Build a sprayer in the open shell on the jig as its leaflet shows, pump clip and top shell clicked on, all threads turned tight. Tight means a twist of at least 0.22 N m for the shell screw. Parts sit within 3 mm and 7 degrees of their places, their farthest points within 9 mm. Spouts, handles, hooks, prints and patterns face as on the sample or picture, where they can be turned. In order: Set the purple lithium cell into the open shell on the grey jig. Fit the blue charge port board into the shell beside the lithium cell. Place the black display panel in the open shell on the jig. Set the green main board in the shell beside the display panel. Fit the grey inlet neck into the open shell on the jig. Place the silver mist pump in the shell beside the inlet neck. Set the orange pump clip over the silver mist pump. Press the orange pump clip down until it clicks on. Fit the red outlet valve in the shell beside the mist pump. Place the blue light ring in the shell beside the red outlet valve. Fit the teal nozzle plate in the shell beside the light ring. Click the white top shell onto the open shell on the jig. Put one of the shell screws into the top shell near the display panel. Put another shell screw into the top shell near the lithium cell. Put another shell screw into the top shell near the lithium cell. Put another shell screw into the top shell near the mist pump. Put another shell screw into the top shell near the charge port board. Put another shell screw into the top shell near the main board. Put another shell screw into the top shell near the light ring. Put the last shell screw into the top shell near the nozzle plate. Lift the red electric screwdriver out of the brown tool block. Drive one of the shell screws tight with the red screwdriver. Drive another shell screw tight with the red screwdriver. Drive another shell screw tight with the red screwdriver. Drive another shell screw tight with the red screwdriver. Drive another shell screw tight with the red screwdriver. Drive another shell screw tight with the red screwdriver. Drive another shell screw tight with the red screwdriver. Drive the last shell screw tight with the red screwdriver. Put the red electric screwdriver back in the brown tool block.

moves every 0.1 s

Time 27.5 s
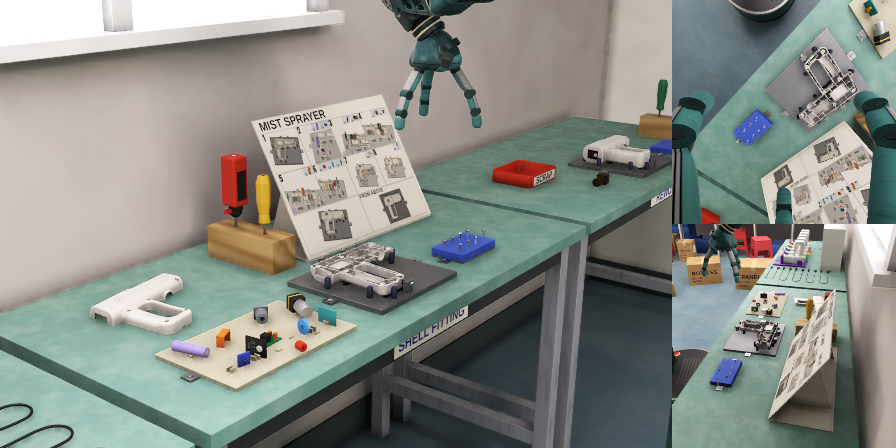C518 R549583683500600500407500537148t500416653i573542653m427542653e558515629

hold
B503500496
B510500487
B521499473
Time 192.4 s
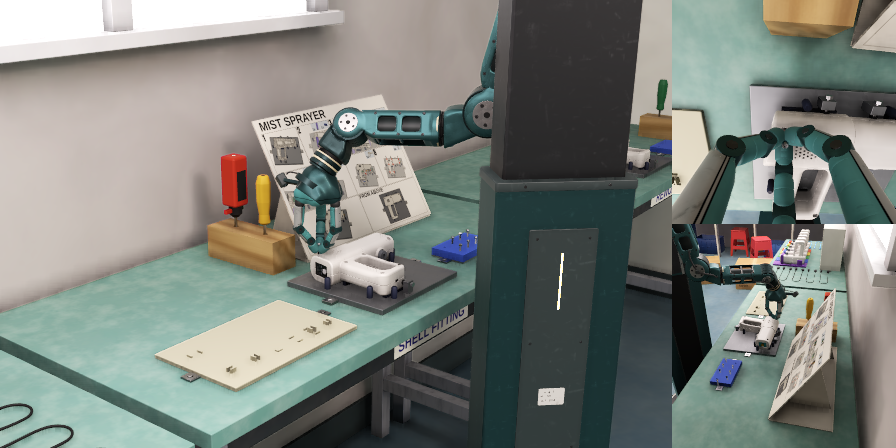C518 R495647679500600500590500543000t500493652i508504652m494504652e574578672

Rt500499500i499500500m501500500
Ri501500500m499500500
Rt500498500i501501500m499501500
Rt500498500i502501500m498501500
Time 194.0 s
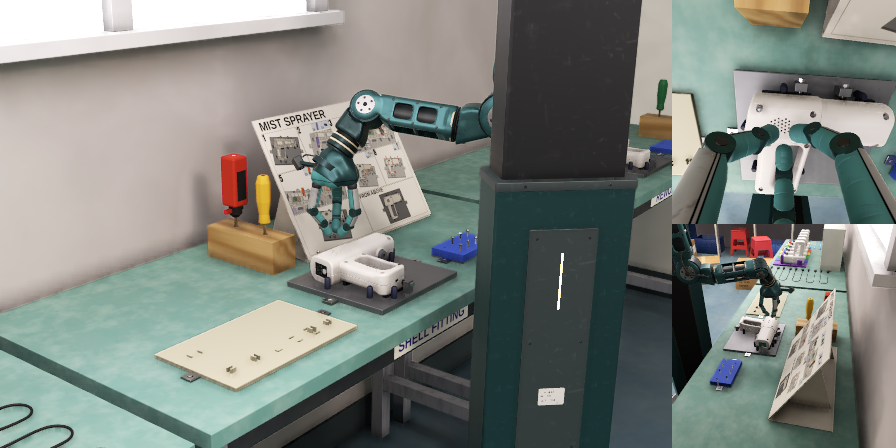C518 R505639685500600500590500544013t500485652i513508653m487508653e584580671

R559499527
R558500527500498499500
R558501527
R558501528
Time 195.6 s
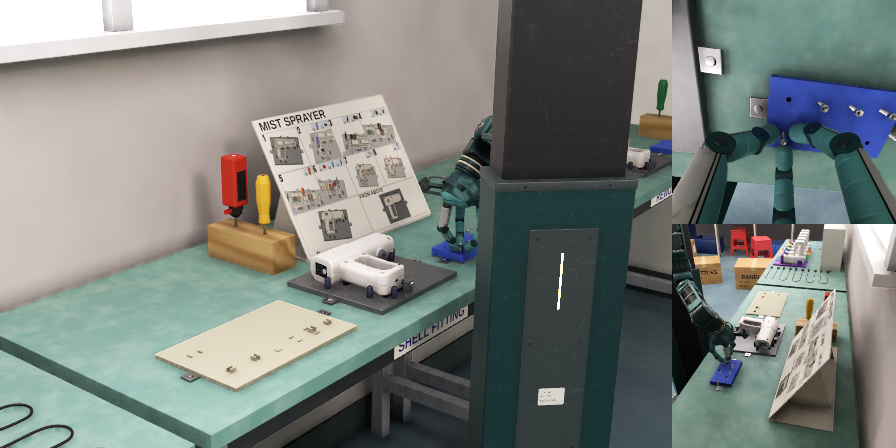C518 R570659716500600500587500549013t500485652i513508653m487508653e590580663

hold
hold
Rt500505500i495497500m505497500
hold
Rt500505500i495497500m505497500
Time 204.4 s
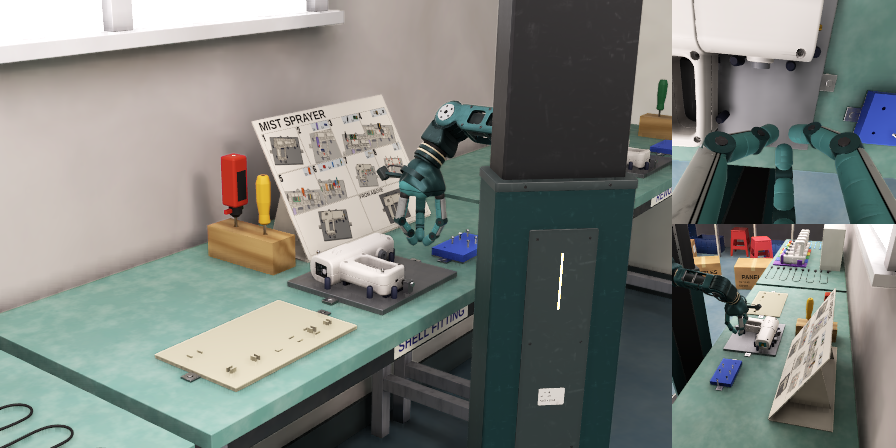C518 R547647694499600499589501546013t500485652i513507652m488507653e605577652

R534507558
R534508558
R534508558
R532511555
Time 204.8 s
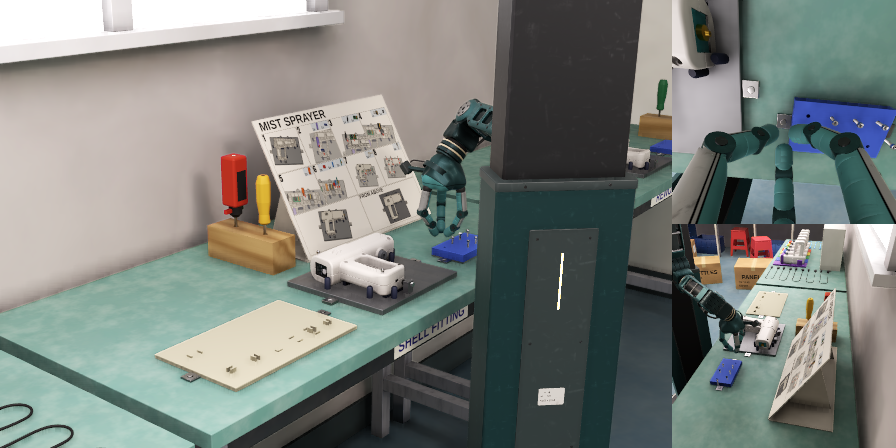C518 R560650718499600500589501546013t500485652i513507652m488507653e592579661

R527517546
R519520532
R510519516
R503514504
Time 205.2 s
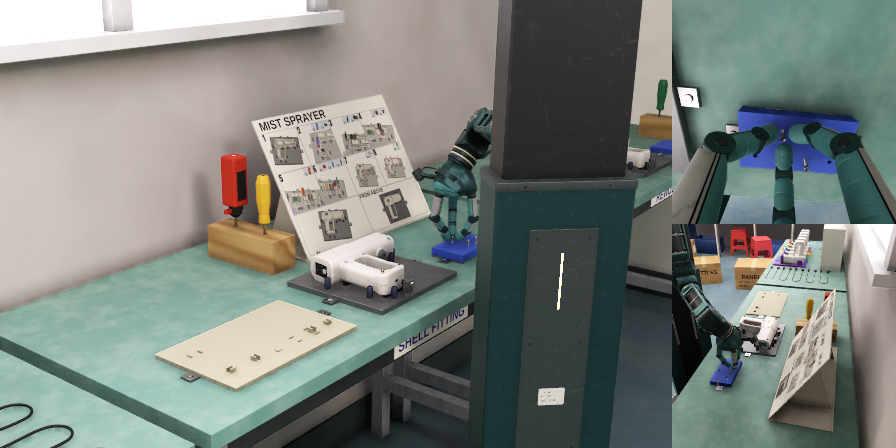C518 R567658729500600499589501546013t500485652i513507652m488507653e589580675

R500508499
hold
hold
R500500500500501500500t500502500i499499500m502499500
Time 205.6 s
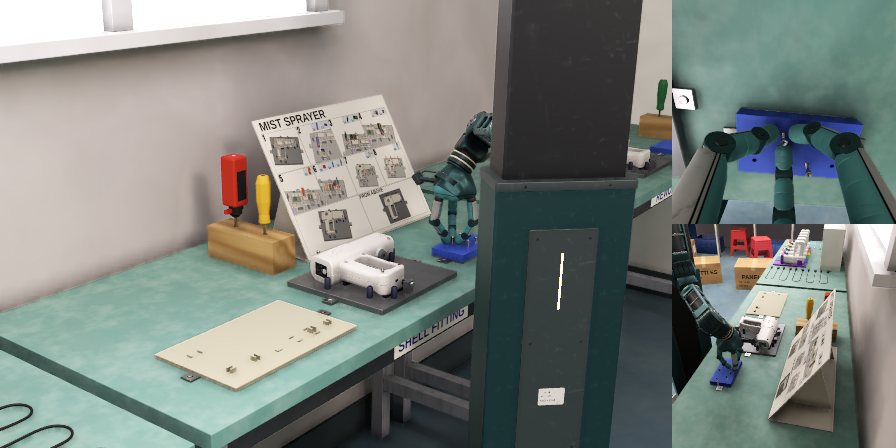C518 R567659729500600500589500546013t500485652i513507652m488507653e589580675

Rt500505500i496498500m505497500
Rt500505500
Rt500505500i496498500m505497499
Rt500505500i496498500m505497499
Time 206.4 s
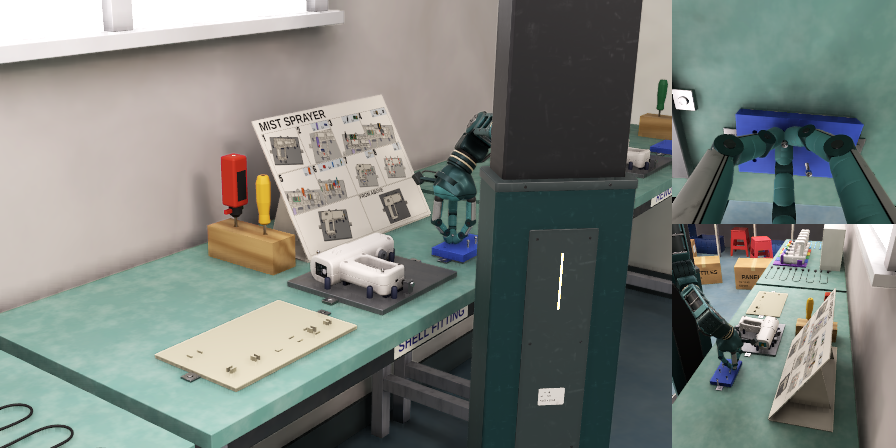C518 R567659729500600500589500546000t500492652i508505652m494503652e589580675

Ri495497497m505497497
R500499500
R500495500
R500490500
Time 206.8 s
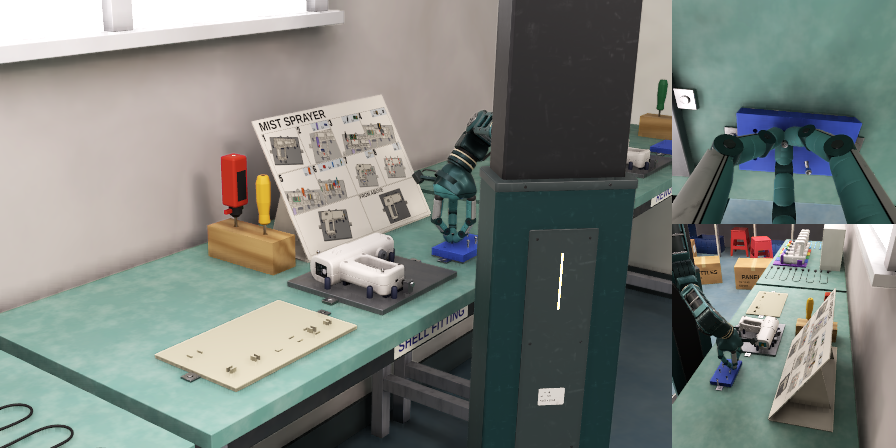C518 R567657729500600500589500546000t500492652i508505652m494503652e589580675

R500484500
R500480500
R500485500
hold
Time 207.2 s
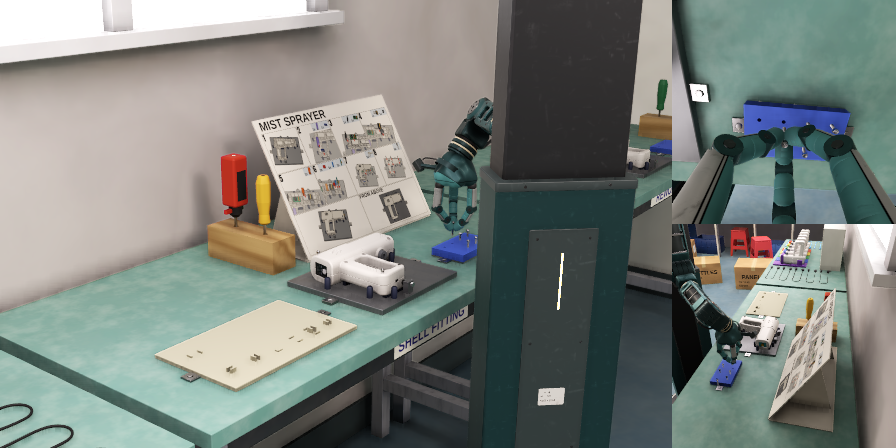C518 R567651729500600500589500546000t500492652i508505652m494503652e589580673

hold
hold
hold
R496492497
R490484491
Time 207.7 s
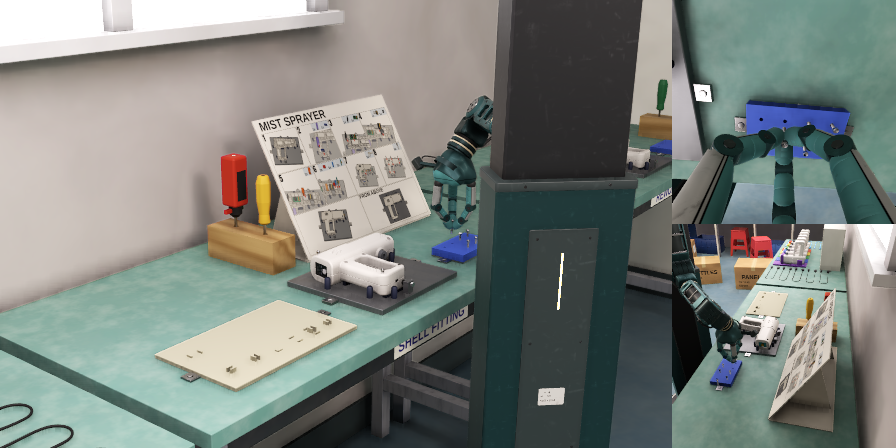C518 R566649728500600500589500546000t500492652i508505652m494503652e590580672

R477485478
R465491467
R458494460
R456495459500501500500
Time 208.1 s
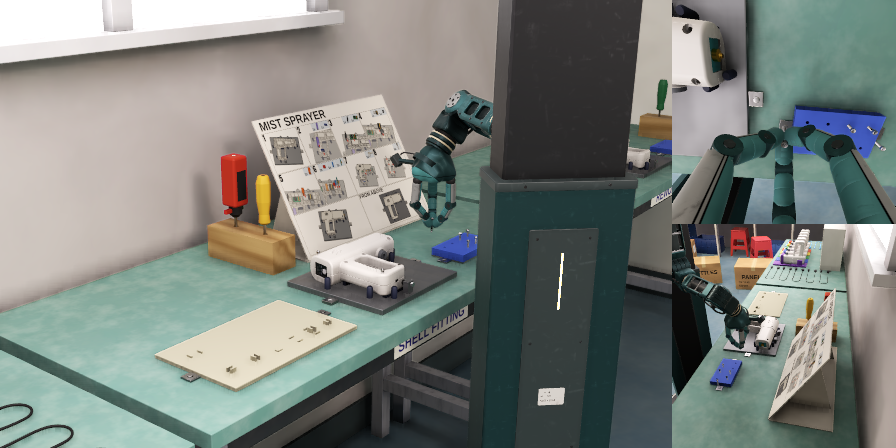C518 R552645715501600500589499546000t500492652i508505652m494503652e592580663

R455496458
R455496458500501501500
R456495458
R456496458
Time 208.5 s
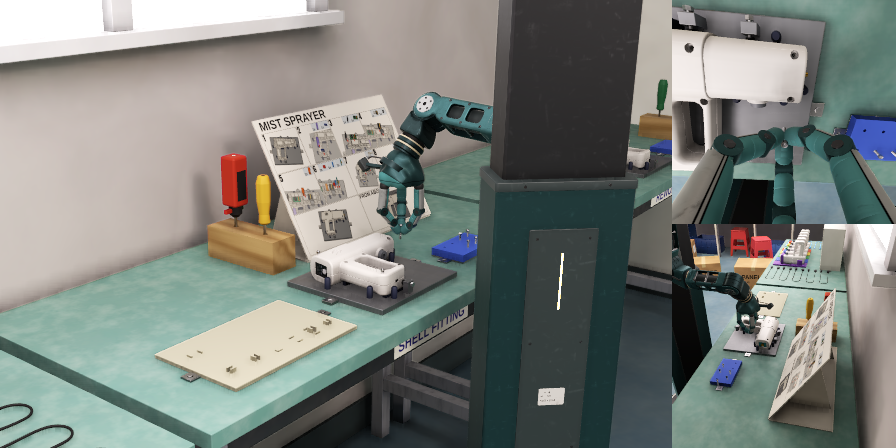C518 R534643697501600501589499545000t500492652i508505652m494503652e598579661

R455496458499501501500i496496497m505496496
R454496458i496496497
R455496459499501501500i496496498
R457498462i496496497m504497497
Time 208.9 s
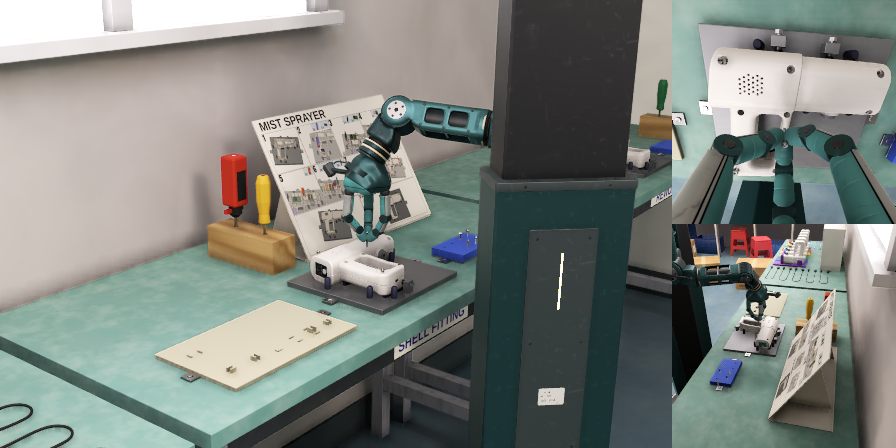C518 R517642680501600500590499544000t500492652i508505652m494503651e596580667

R467505470500501501500i496496497m504497497
R478511480i496496497m505497497
R489513490i496496497
R496510497i496496498
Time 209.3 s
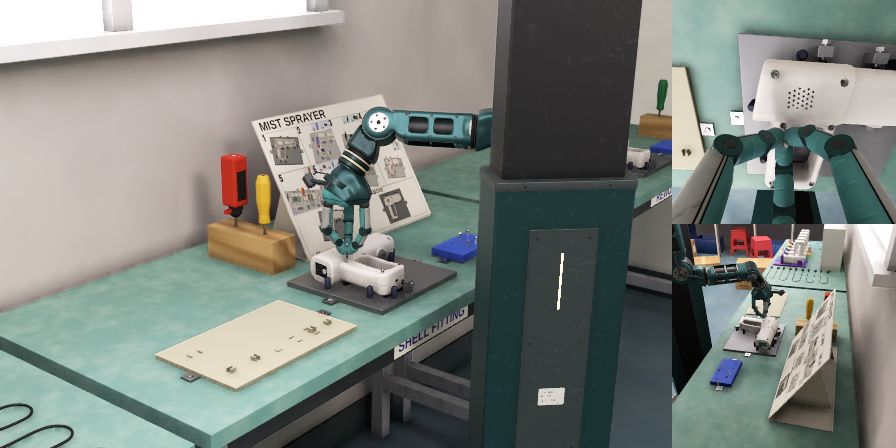C518 R509646672501600500590499543000t500492652i508505651m494503651e589580669

R500507500i496496498
R500505501i496496497
R500504500i496496497
R500503500i496496497
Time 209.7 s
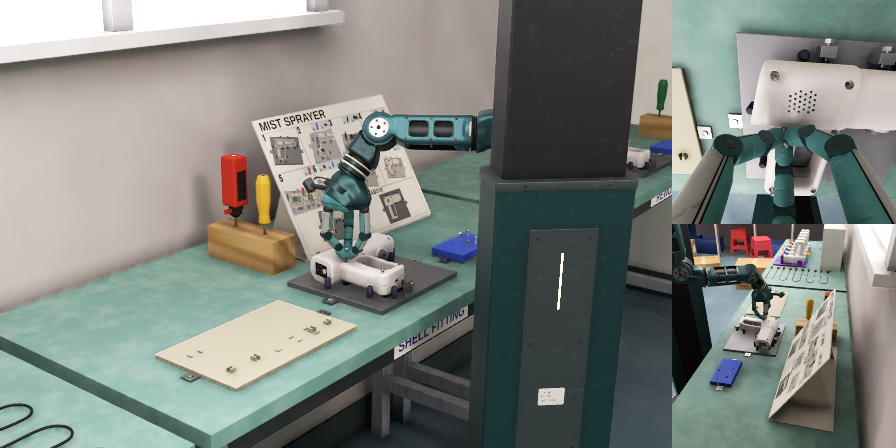C518 R509648672500600500590500543000t500492651i508505651m494503651e589580669

Ri496496498m505497498
Ri496496498
Ri496496498m504497498
Ri496496497m504497497
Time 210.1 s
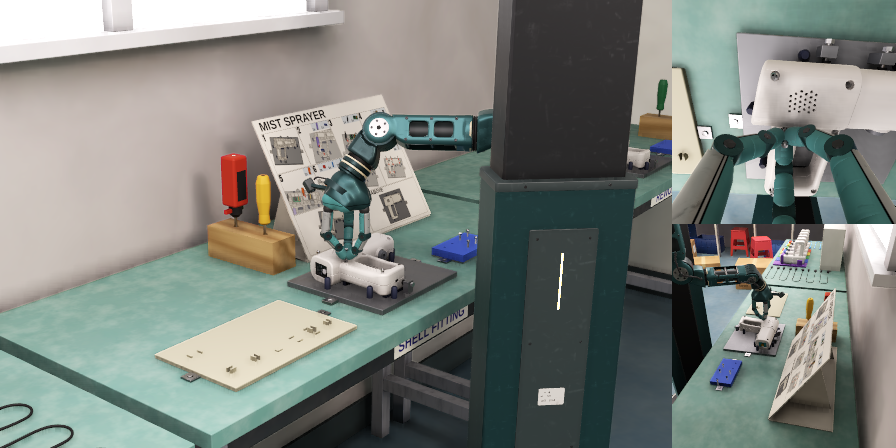C518 R509648672500600500590500543000t500492651i508505651m494503651e589580669

Ri496496497m504497497
R500499500i496496497m504497497
R501497500i496496498m504497498
R501497500i496496498m504497498
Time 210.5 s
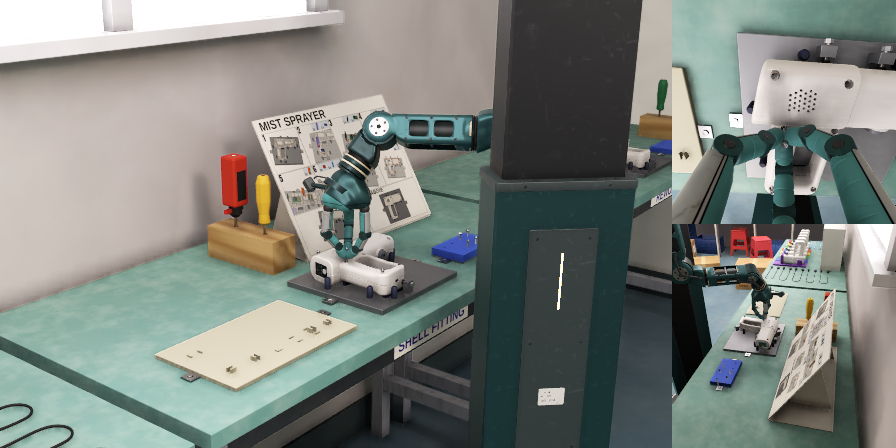C518 R509647672500600500590500543000t500492651i508505651m494503651e589580669

R501499500i496495497m504497497
R501502500i496495497m505497497
R500504500i496495497
R500504500i496496497
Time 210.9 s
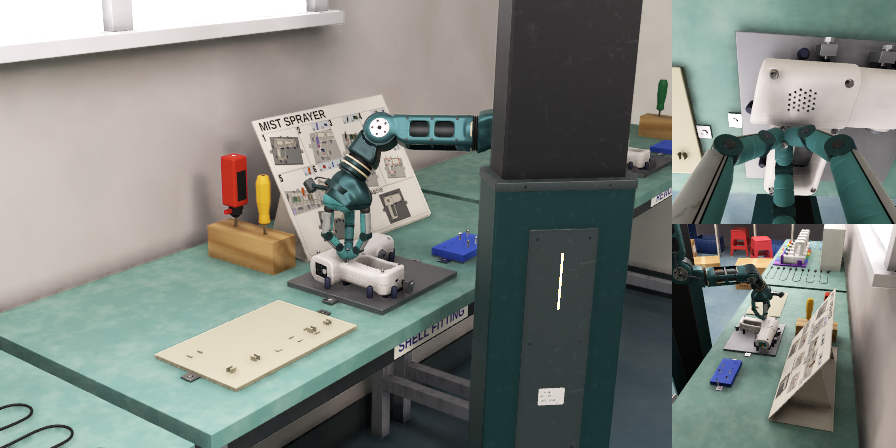C518 R509648672500600500590500543000t500492651i508505651m494503651e589580669

Ri496496498m504497498
Ri496496498m504497498
Ri496496498m504497498
R501501500i496495497m504497497
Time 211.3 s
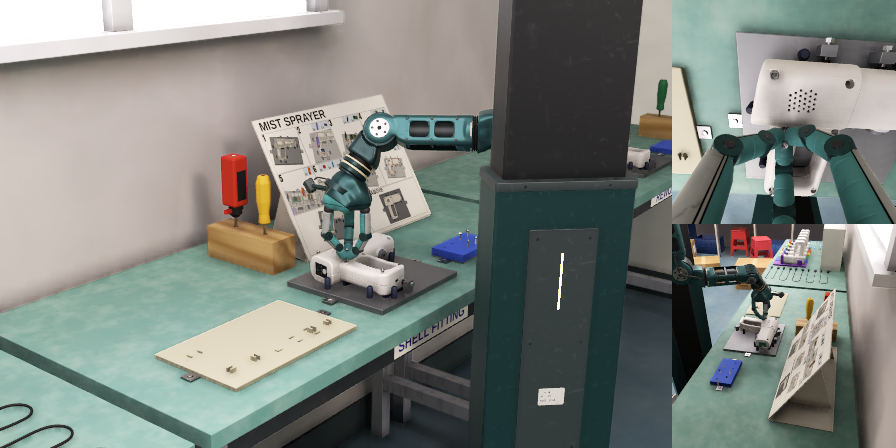C518 R509648672500600500590500543000t500492651i508505651m494503651e589580669

R500499500i496495497m504497497
R500497500i496495497
R499497500i496495497m504497498
R499498501i496495497m504497498
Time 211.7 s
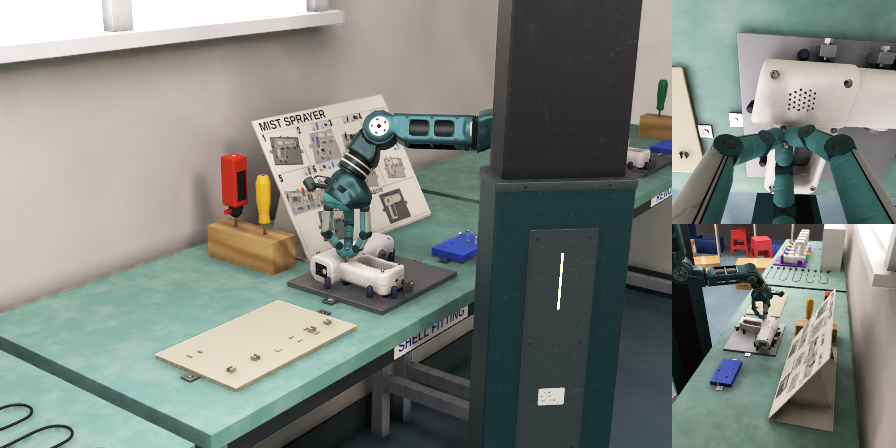C518 R509647672500600500590500543000t500492651i508505651m494504651e589580669

R499502501i496495498m504497498
R499504501i496495497m505496497
Ri496495497m504496497
R500502500i496495497m504497497
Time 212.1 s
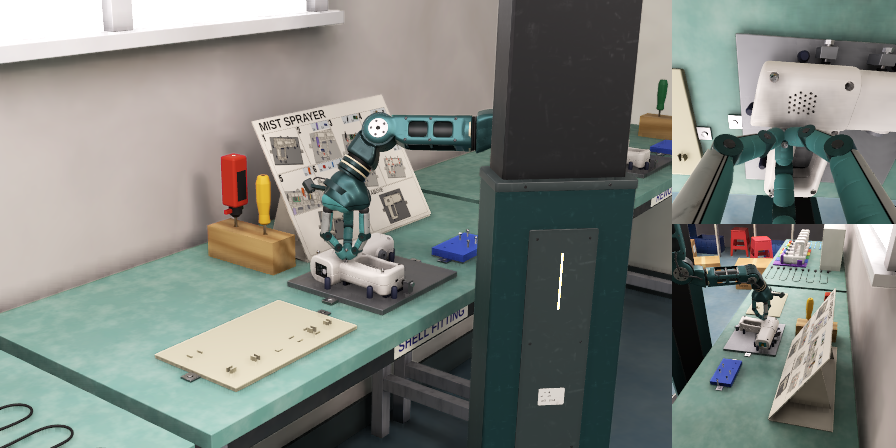C518 R508648672500600500590500543000t500492651i508505651m494503651e589580669

Ri496495497m504497497
Ri496495497m504497498
Rt500502499i497496498m503497499
Rt500501499i499499499m501499499
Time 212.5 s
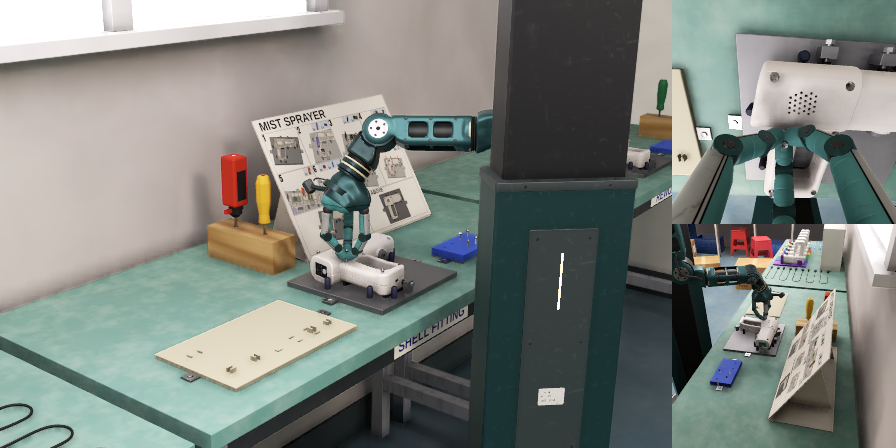C518 R508648672500600500590500543000t500492652i508505651m494504652e589580669

Rt500499500i501500500m500500499
Rt500499500i501501500m499501500
Rt500498500i502501500m498501500
Rt500497500i502501500m498501500
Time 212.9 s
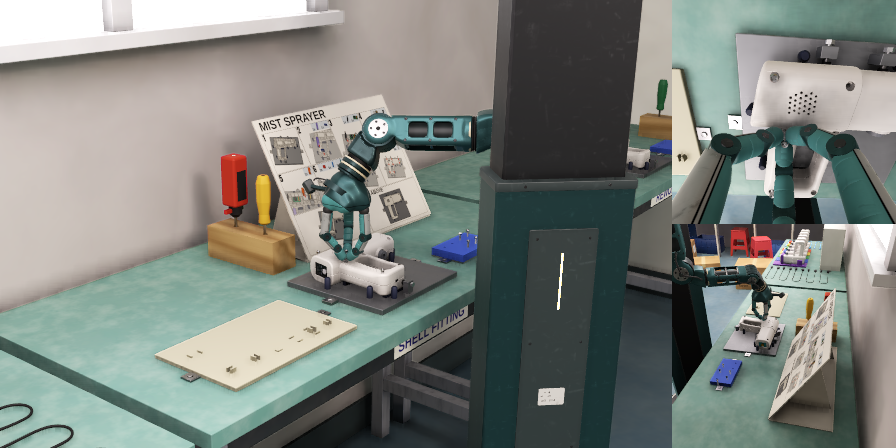C518 R508648672500600500590500543004t500490652i510506652m492504651e589580669

Rt500497500i502501500m497502500
Rt500497500m496502500
R500499500t500498501i502501501m497502501
R500494500t500498501
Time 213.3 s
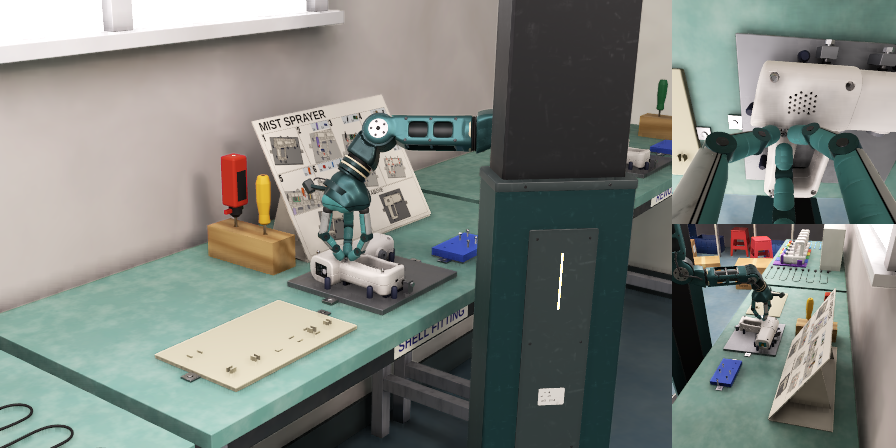C518 R508648672500600500590500543010t500486652i512507652m489507652e589580669

R502490502m498501501
R513488510
R526491519
R540497529
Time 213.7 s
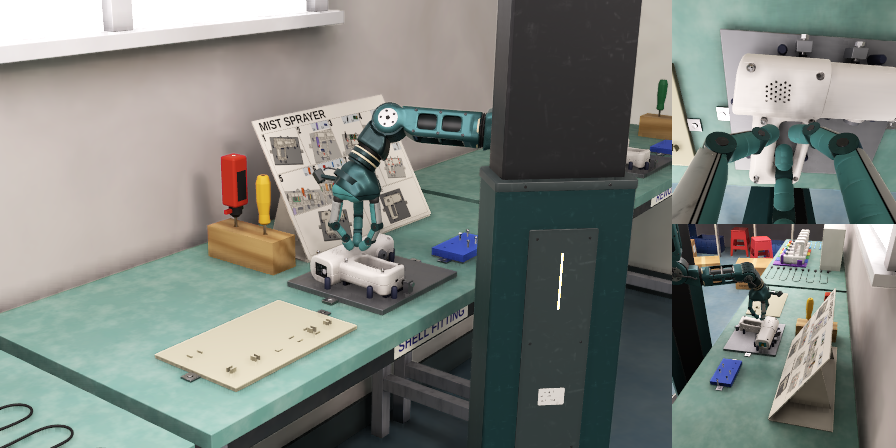C518 R515644678500600500590500543012t500485653i512507652m487507652e593580668

R548503535
R553506538
R553507538
R552507538
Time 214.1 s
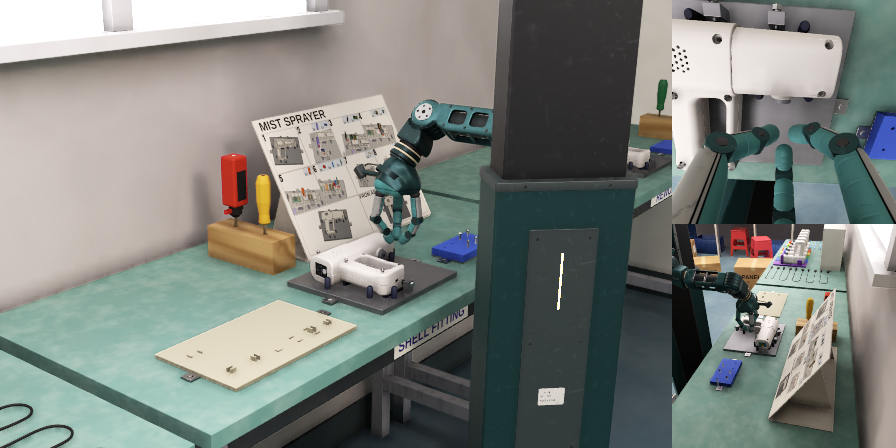C518 R536646693499600500590501543013t500485653i512507652m487507652e602578660

R552507539
R553507540
R553507540500499499500
R553508540
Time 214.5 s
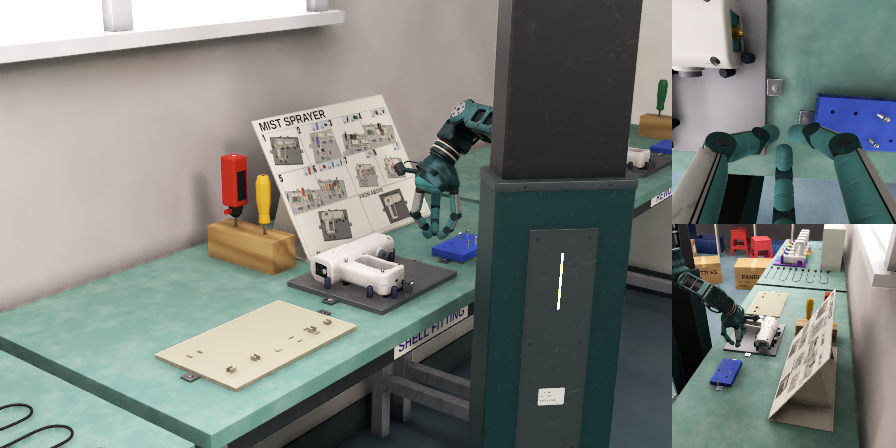C518 R557649709499600499590502544013t500485653i512507652m487507652e595579655

R552509539
R546514534
R535519526
R520521515
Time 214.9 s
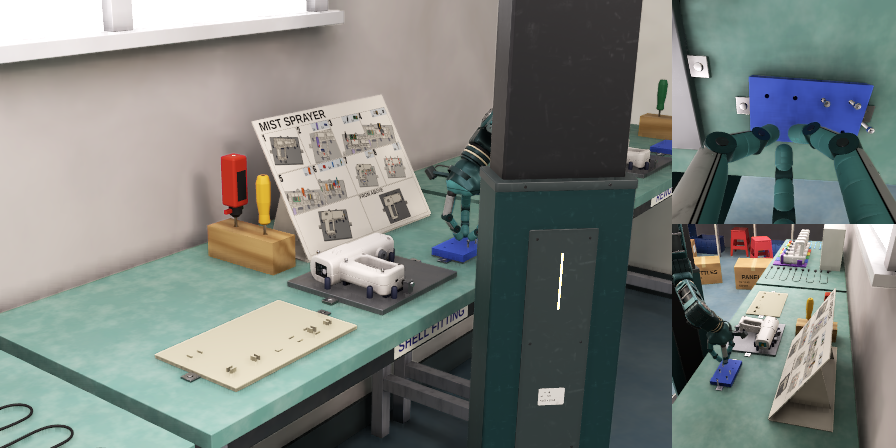C518 R573655722499600499590501544013t500485653i512507652m487507652e590580665

R508518506
R502510501
R500503500
hold
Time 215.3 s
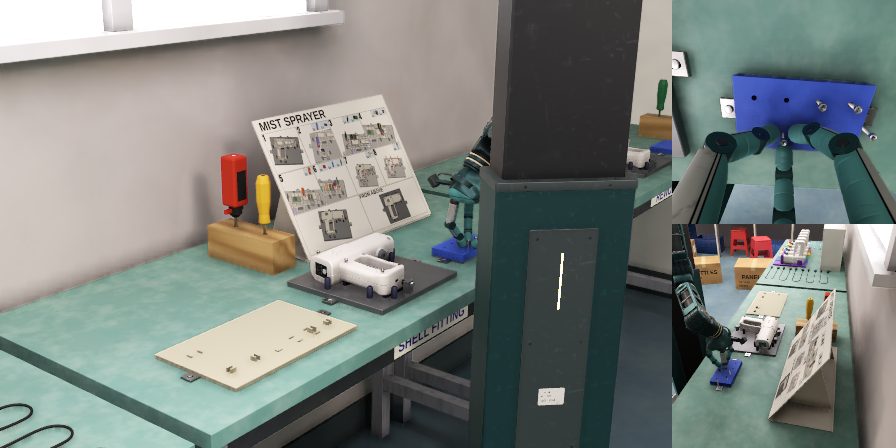C518 R574659723500600500590500544013t500485653i512507652m487507652e590580668

hold
Rt500503500i498499500m502499500
Rt500505500i496497500m504497500
Rt500505500
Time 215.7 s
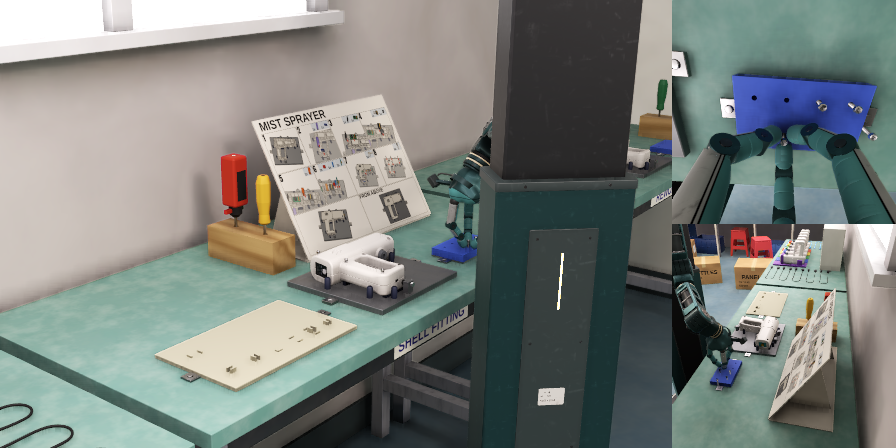C518 R574659723500600500590500544006t500489653i510506653m490506653e590580668

Rt500505500i495497500m505497500
Rt500505500i495497500m505497500
Rt500502498i496498497m504498497
Rt500506497i492495495m508495495
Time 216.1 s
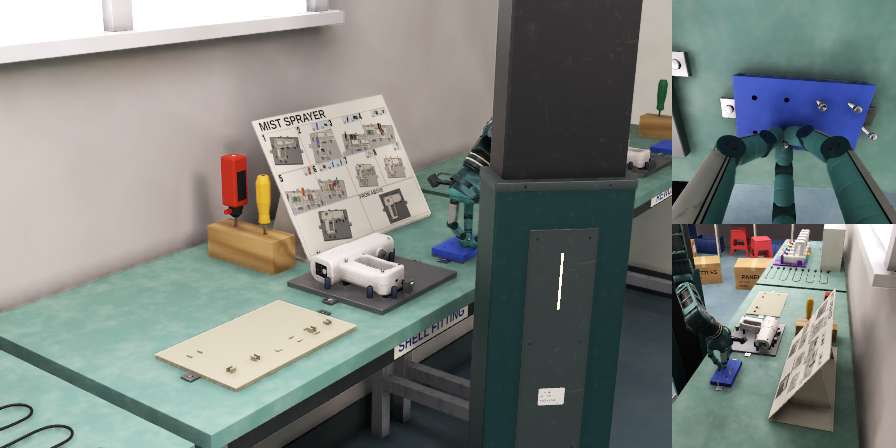C518 R574659723500600500590500544000t500492652i507504653m492504653e590580668

hold
Ri494496496m506496496
hold
hold
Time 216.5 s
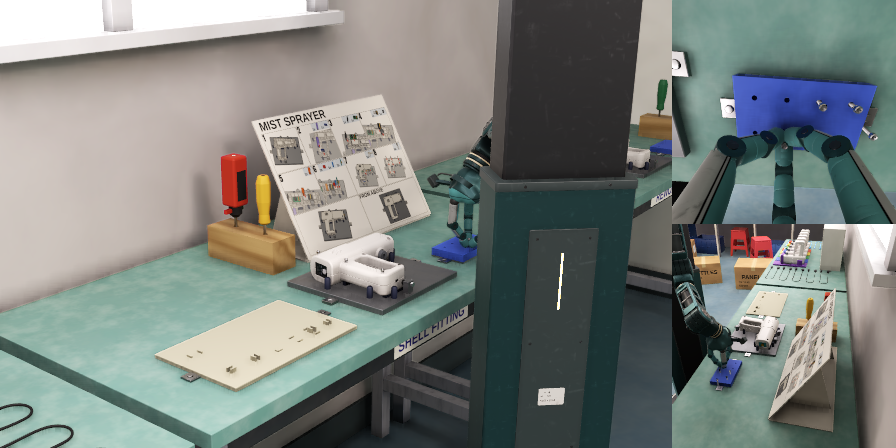C518 R574659723500600500590500544000t500493652i507504652m493504652e590580668

R500495500
R500490500
R500483500
R500480500
